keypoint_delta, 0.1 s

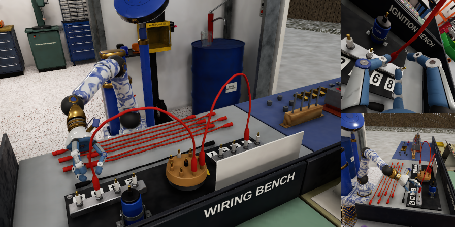R -258 473 582, 35 48 -80, -89 -10 -45, 40, tips 0 -27 146, 28 14 147, -23 13 146. Base. Camera 592, -2 45 89, 100 4 0

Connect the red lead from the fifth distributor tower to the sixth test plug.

R499498500496500497504501501t500500500i497499499m500500500 B500500500
